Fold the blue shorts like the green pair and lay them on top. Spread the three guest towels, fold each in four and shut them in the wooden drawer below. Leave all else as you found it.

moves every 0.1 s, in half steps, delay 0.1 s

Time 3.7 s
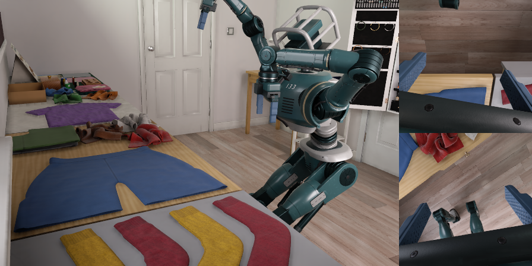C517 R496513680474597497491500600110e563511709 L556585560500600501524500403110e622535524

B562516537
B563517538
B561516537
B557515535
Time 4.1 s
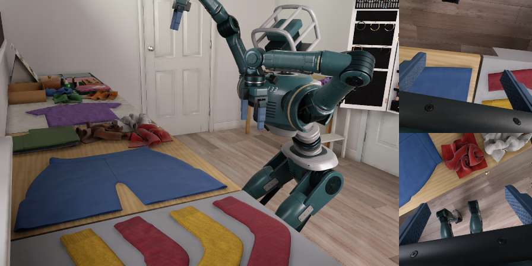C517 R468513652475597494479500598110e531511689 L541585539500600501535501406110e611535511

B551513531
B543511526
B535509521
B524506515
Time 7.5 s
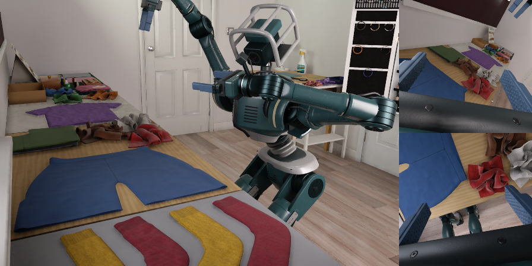C517 R444513621475597492469500595110e499511662 L502543525416494554553471580110e621564490

L463484411640480473500
L459510413639484472500
L455536420638486469500
L456558435629486468500
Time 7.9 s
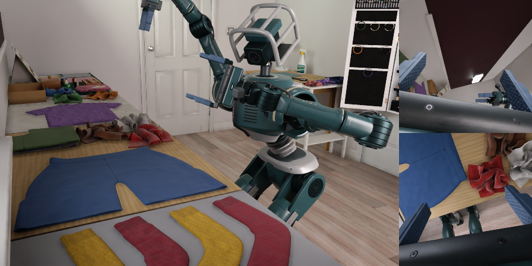C517 R444513622475597492469500595110e499510663 L493540506406473519530406513110e617576486

Re500502500 L458578451621486465500e458536484
L461592472615484461500e453526484
L469600492607484458500e451520487
L478608512595484455500e450514489
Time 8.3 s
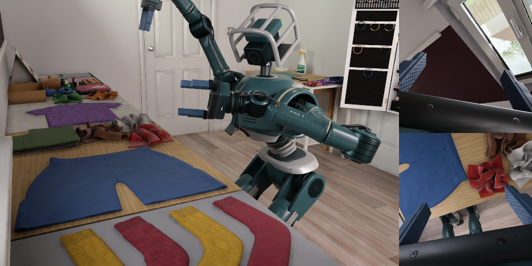C517 R444513621475597492469500595110e499510663 L483555496400495493509429430110e607584483

L489610528583484450500e447514489
L503606543576482447500e446512491
L516598551565482445500e447504494
L527588556555484443500e451496494
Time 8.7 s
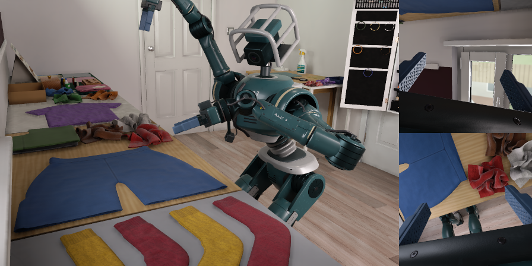C517 R444513621475597492469500595110e499511662 L480579502408538492503487401110e596587480

L538580559546484442500e450494496
L548568558535484444500e451492499
L556556554525486444500e452488500
L560546547519486446500e457486500
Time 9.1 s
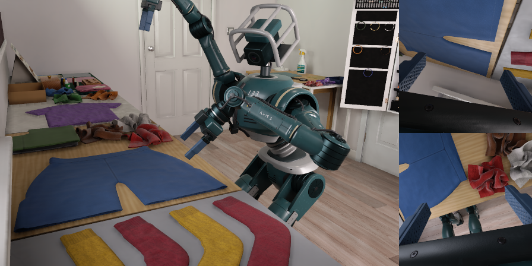C517 R444513621475597492469500595110e499511662 L488597515433574503517519403110e585586479

L561536538511488450500
L561526531505490453500
L558516521501490458500
L554510516498490463500e476482501
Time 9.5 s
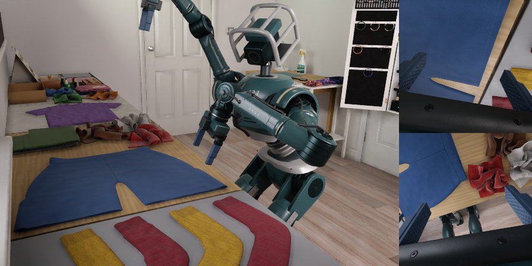C517 R444513621475597492469500595110e499510663 L501605524466594507533519408110e576584480

L549506513495492468500
L541500508494494472500
L534498503495496478500
L525498502497498483500
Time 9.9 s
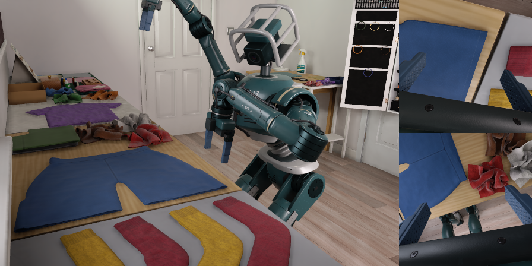C517 R444513621475597492469500595110e499511662 L512607527490599503543507410110e571581480

L518500502496498488500
L512500500497498493500
hold
hold
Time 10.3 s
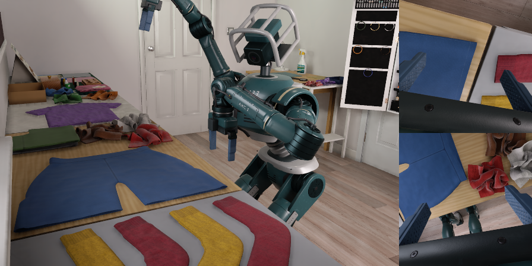C517 R444513621475597492469500595110e499511662 L516607528499600500545500410110e569580481

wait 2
R499500497
R497502491496502499500
R495506482490502501500
R492508476486504500500
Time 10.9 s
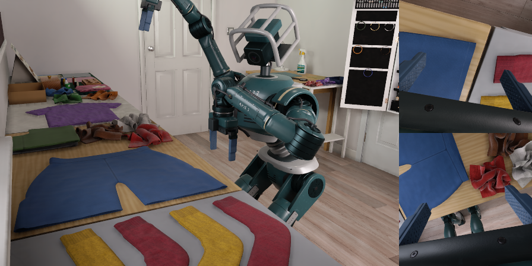C517 R444513620475596490469502595110e499511662 L517607528499600500545501411110e569580481

R490508467481506500500
R487510458476506496500
R488510449472508496500
R491508441467510492500
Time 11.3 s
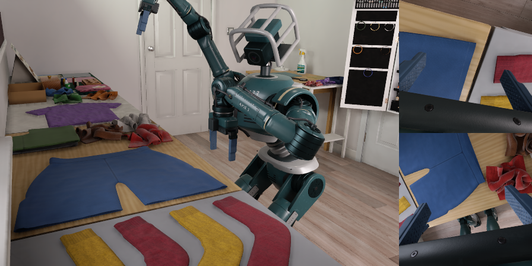C517 R441515612476594476474518595110e497512664 L517607528499600500545501410110e569580481

R495504435462512489500
R499502430458514484500
R501496426452516478500
R506488422448518473500
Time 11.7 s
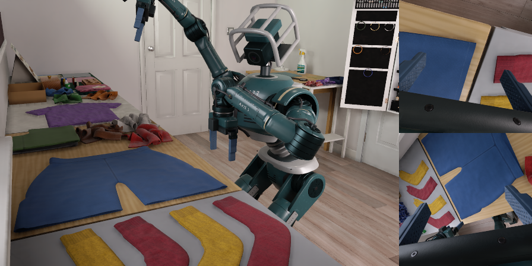C517 R441516597482585451486547587110e493514666 L517607528499600500545501410110e569580481

R512478424445520466500
R518468426442522457500
R520458429441522447500
R519448438441520440500
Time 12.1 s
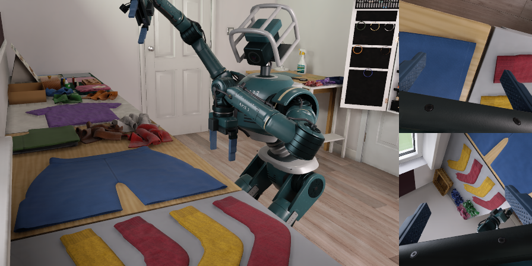C517 R444510580494562422518578560110e489518671 L517607528499600500545501410110e569580481

R518436447438520430500
R515428462439520422500
R511422476440516413500
R502418489441512404500
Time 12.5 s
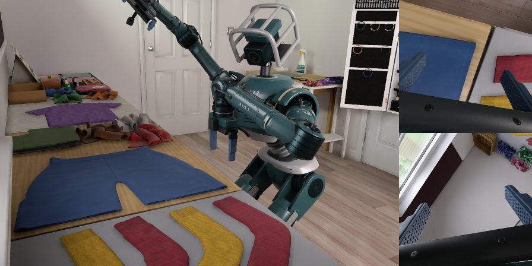C517 R448496570504521402568571518110e484522675 L517607528499600500545501410110e569580481

R491420506443508398500e477532528
R481422521442504392500e475536531
R469430532442498388500e477536531
R462446535444492384500e479534525
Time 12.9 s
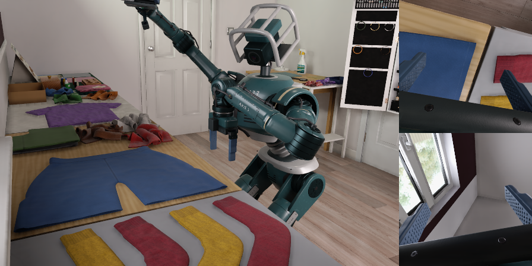C517 R445479572497476403600500497110e480528681 L516607528499600500545501410110e569580481

R460472524448486382500e478536515 L500500500
R459496511449482378500
R460522500453478378500
R457546496457478376500
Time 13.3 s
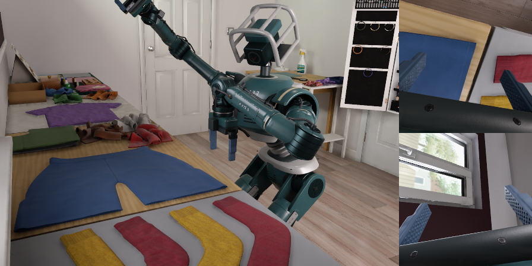C517 R437474576474454415561424522110e475536685 L517607528499600500545500410110e569580481

R460566495460480375500e474536495
R469584496465482379500e479532498
R481598497470486382500e479534498
R492612497476490384500e481536497
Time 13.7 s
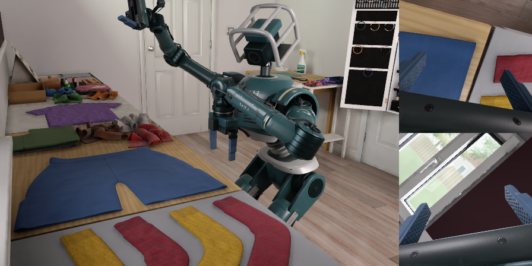C517 R429490575448470420472418549110e469544684 L517607528499600500545501410110e569580481

R501624498482498390500e482536495
R501636503492506399500e481538492
R493644507503512411500e480538487
R488646511513518422500e480538482
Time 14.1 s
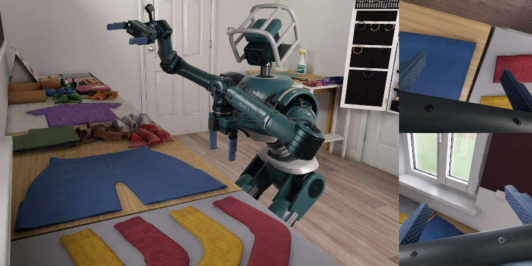C517 R429518575438510422424468556110e465553683 L517607528499600500545501410110e569580481

R493644517519520431500e482538481
R503636524522520438500e483538482
R513628530522520441500e485538483
R523618534524520446500e487538484
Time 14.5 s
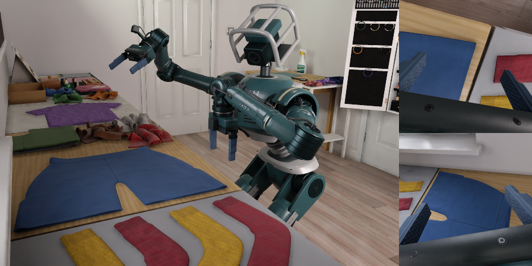C517 R428549580444552435425500566110e461561679 L516607528499600500545501410110e569580481

R529604536525518452500e490534486
R530592539524516456500e492532487
R529588543526516460500e494530491
R527590549528516461500e495532497
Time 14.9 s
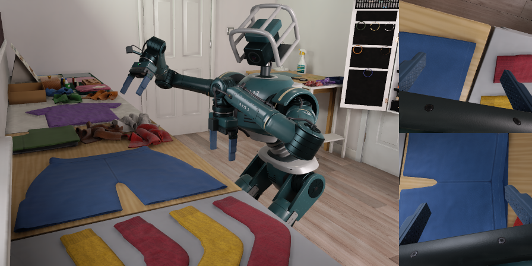C517 R434572588460580454437512576110e458569677 L517607528499600500545501410110e569580481

R523598556534516460500
R519604565538514460500
R516596566536512464500e503518514
R516576556529510471500e503516514
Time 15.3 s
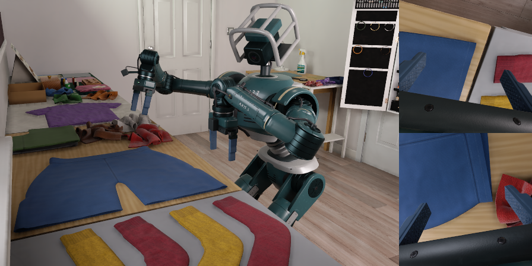C517 R439594601483597481449508586110e458576677 L516607528499600500545501410110e569579481

R514556545524508478500e502514508
R510542535519506482500e502506508 Le498498499
R508528524513504487500
R506514513506502494500
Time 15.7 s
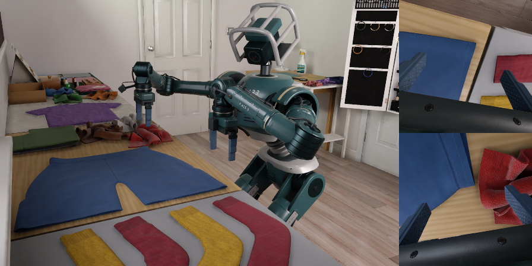C517 R441605610498600498455501589110e458579680 L516607528499600500545500411110e569579481

R504506505
hold
R500500500500500500500
hold
R498502499500500500488 L500502500498500499488
R499512497e499500502 L499514502e504494501
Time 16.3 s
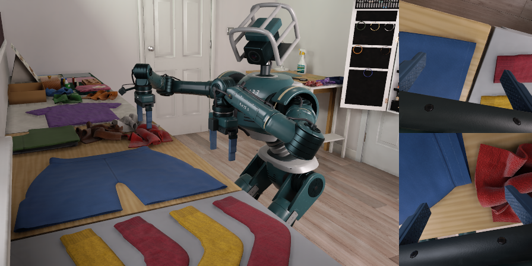C517 R442607612500600500455500589110e458580680 L516607528499600500545500410110e569580481

R502524494500500500479e503490507 L499526502500500500476e510490499
R502530494e503486509 L500528500e517490497
R502530494500500500484e503488507 L497530501500500500482e511488498
R503532495e501502503 L497532501
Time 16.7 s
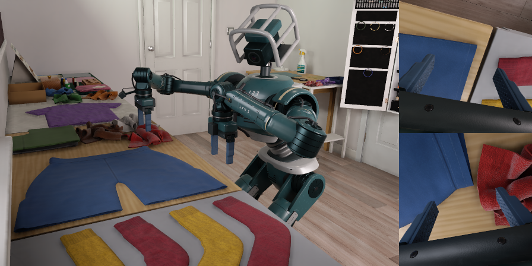C517 R442611611500600500455500589086e459578681 L516611528500600500545500411086e571578480

R501532496500500500484e501508503 L497530501500500500484
R501532496 L499530502
R502530494500500500483 L499530502500500500483
R502530494 L499532502
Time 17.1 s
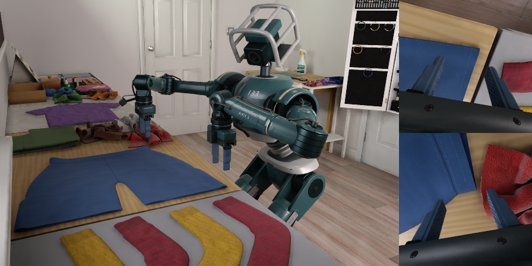C517 R442618610500600500455500589061e459579682 L516618528500600499545500411061e572579480

R502532494498500499483 L497532501500500500484
R503532495 L497532501
R502528497 L499528502
R501516496 L500516500
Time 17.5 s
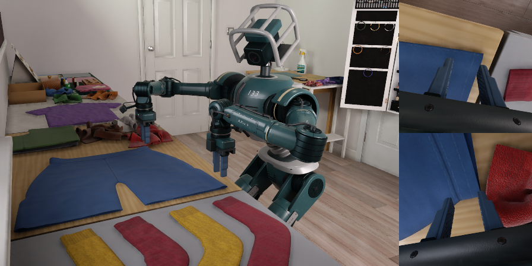C517 R443625608500600500455500589036e459582682 L515625528500600499545499411036e572582480

R501506498
hold
L500500500
hold
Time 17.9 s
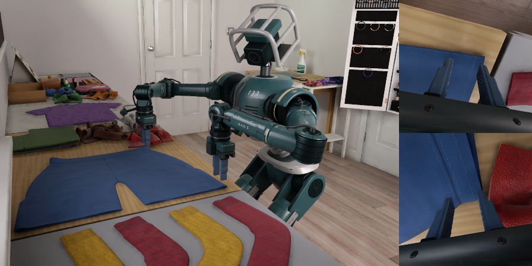C517 R443627608500600500455501589036e459583681 L515627528500600499545499411036e572583480

R500504500 L497506501
R500508500 L497510501
R500512500502502501500 L498512499
R500512500 L500510500
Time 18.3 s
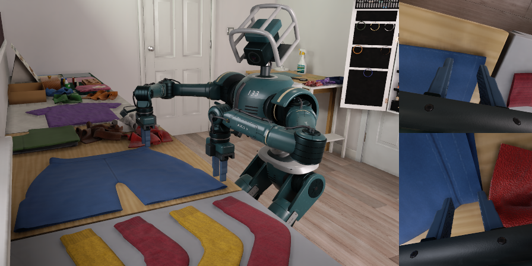C517 R443629608500600500456500590036e459584682 L515629528500600499545499411036e572583480

R501510498 L500510500
R500510500 L497512501502502501500
R500510500 L497512501
R500510500 L500510500
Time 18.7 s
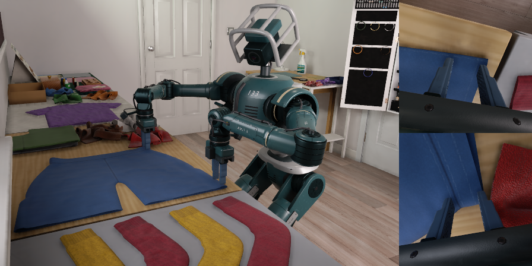C517 R443631608500600500456500590036e459584681 L514631528500600500544500410036e572584480

R500510500 L500510500
R500510500 L500510500
R500510500 L500508500
R500510500 L500508500
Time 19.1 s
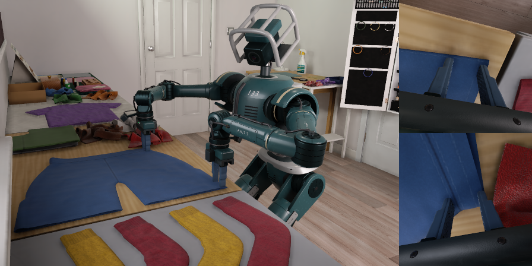C517 R443633608500600500456500590036e459585681 L514634528500600500544500410036e572585480

R500510500 L500510500
R502510501 L500510500
R500500500 L500500500
hold
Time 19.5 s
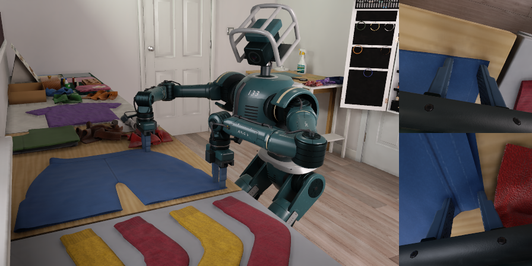C517 R443634608499600500456500590036e459586682 L514634528499600500544501410036e573586480

hold
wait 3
R502502501
R502504501 L500502500
L500504500
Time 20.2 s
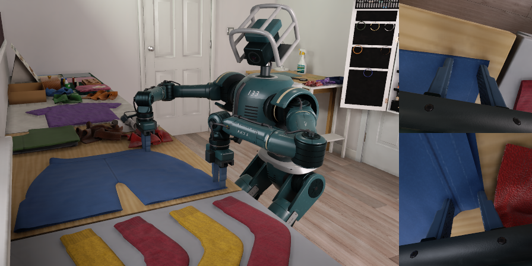C517 R443634608500600500456500590036e459586682 L514634528500600500544500410036e573586480

R500506500
L500506500
R502506501
R502508501501500498496 L502506501501500498495
R501508498 L501506503
R502506497501500498494 L499504504499500497490
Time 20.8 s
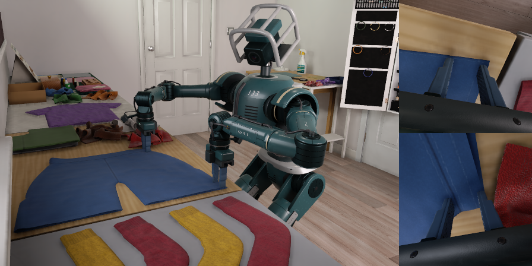C517 R443634608500600500456500590034e459586682 L514634528499600500544501410036e573586480

R502508497 L498506503
R502508497500500500495 L498506503500500500497
R502506497
R502506497501500498495 L498506503500500500496
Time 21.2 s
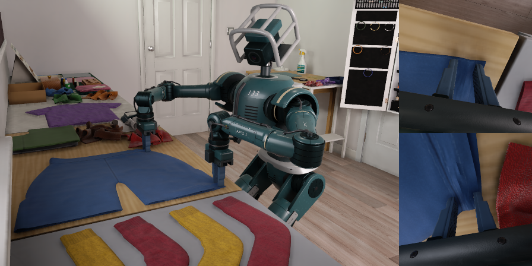C517 R444634607500600500456500590024e459586681 L514634529500600500544500410024e572586481

R502508497
R502508497500500500496 L498506503499500497495
R503506495 L498506506
R503506495501500498495 L499506504500500500496
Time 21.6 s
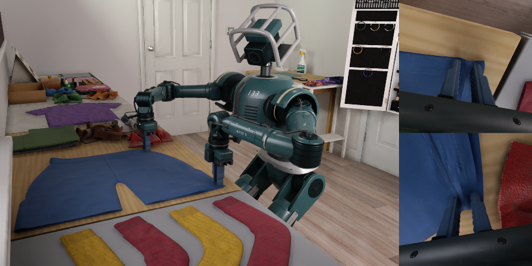C517 R444634606500600500456500590017e459586680 L514634530500600500544500410016e571586481

R503508495 L499506504
R502508497500500500496 L498506503501500498496
R503506495 L498506503
R503508495499500497495 L498506503500500500497
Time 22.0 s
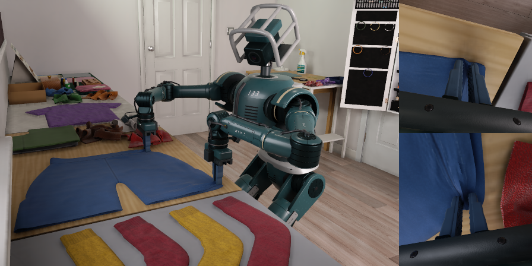C517 R444634606499600501456499590011e458586679 L513634531500600500544500410009e570586481

R503508495 L499506504500500500500
R502508497 L498506506
R503506495500500500500
L498506503
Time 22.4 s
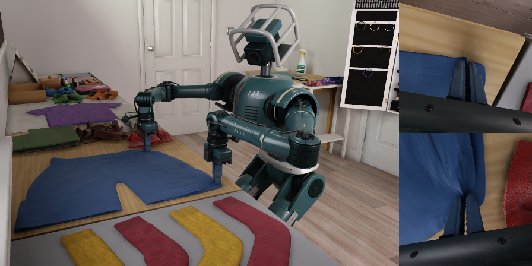C517 R445634605500600500456500590005e458586679 L513634531500600500545500411003e569586481

hold
R501508498
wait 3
R500506500
hold
hold
R512492503 L505484503
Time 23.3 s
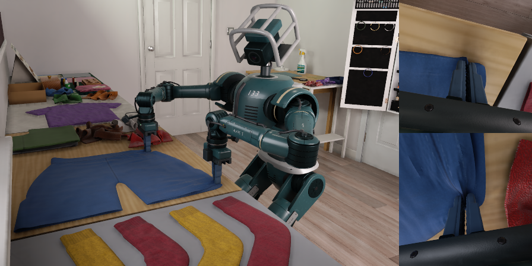C517 R445634604500600500456500590005e458586678 L513634532500600500545500411003e568586481

R525478509 L510464507
R527470513 L513454506500500500495
R526466512 L513452506
R526468512 L508452506
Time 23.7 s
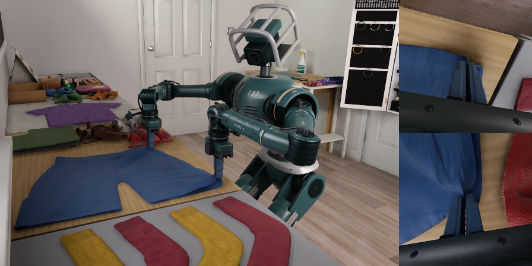C517 R449630606500600500456500590004e459585681 L514628533500600500545500410002e568584481

R524468514 L508452506
R522468510 L508454503
R521470509 L506454502
R521470512 L505452503e500466500
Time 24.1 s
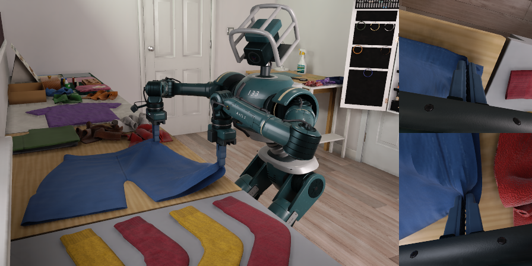C517 R454623609500600500456500590004e459582683 L516617534500600500544500410002e568580481

R521470512 L505452503e504456501
R519470510 L505452503e501462503
R519470508 L505454503e501468503
R519470508e504474508 L505452503e504458505
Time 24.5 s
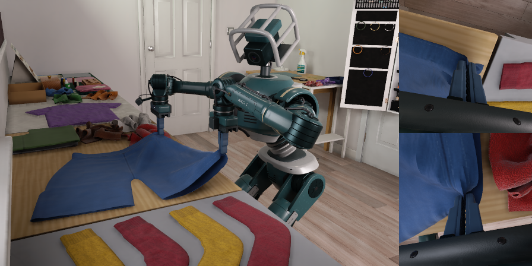C517 R459616611500600500456500590004e460579685 L518606535500600500544500410002e568572482

R519470510e507466512 L505452503e506456506
R519470510e505472511 L505452503e507458507
R518472509e504480508 L506452502e504466508
R519472508501498498500e506476506 L504452501e504466508
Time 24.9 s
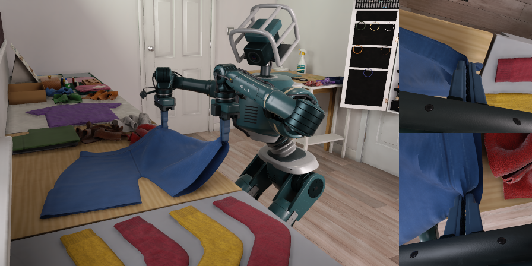C517 R463610613500600500456500590004e461574686 L519596535500600500544500410002e569563483

R519472508e506470509 L503452502e508462510
R516472508e507476507 L503450502e509458511
R516472508 L503450502e510458514
R514472507 L503452502e510460514
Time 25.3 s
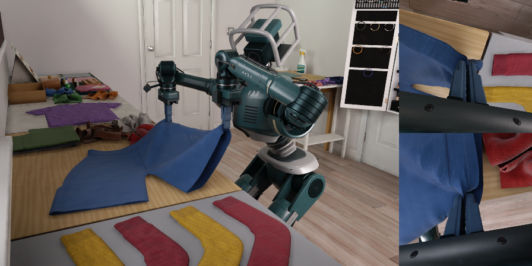C517 R467603615501600501455500589004e462568688 L520585536500600500544500410002e570554485

R514472507e507478507 L502452501e510462514
R514472507e511470509 L502450501e506468513
R514472507e509476508 L502450501e506468516
R513472506498500499500e507484504 L500450500e510464518
